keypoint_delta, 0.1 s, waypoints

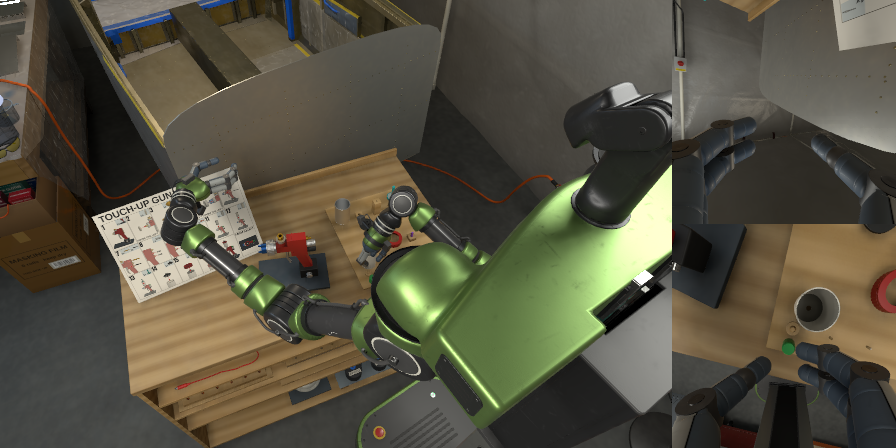R 93 1064 690, -9 100 4, 76 4 65, 23, tips 0 -20 146, 12 19 146, -12 20 147. L -315 818 835, 55 11 83, -84 4 55, 51, tips 0 34 145, 12 -33 146, -12 -34 146. Base. Camera 2066, -1 79 61, 100 1 0

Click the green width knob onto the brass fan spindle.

R498550491516503490527499491t500500500i500500500m500500500 L500500500504500499497500503t500500500i500500500m500500500 B500500500
